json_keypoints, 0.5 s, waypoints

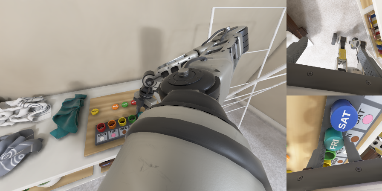R 209 -357 61, 9 25 -96, -95 33 -1, 40. L 360 271 305, 0 0 -100, 0 -100 0, 110. Base. Head -66 43. Camera 72 -74 492, 30 -67 -68, -91 -41 0
{"right": {"points": [197.8, -386.4, 176.9, 237.6, -366.7, 61.4, 180.7, -347.1, 60.8]}, "left": {"points": [360.0, 271.1, 425.4, 360.4, 205.8, 305.5, 360.2, 335.8, 305.3]}, "base": [0.0, 0.0, 0.000], "head": [-1.153, 0.750]}

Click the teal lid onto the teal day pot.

{"right": {"points": [198.3, -387.7, 165.2, 231.1, -365.6, 49.4, 185.7, -350.4, 49.3]}, "left": {"points": [361.9, 269.1, 425.1, 362.1, 204.1, 305.1, 361.9, 334.1, 305.2]}, "base": [0.8, 0.0, -0.001], "head": [-1.150, 0.751]}
